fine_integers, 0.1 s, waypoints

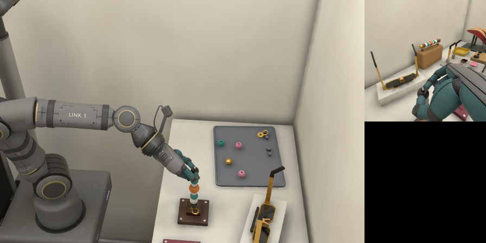R 465 -64 979, 66 26 -71, 37 -93 0, 8, tips 15 24 91, 15 52 92, 6 38 52. Base. Camera 489 -868 1824, -6 76 -65, 100 7 0
46519,-6442,97940,-27263,-5296,-11300,818,1475,2405,9053,1481,5203,9182,573,3764,5249,0,0,0

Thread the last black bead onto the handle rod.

46519,-6472,97999,-27264,-5295,-11296,647,1475,2305,9053,1481,5103,9182,573,3715,5315,5,7,-5
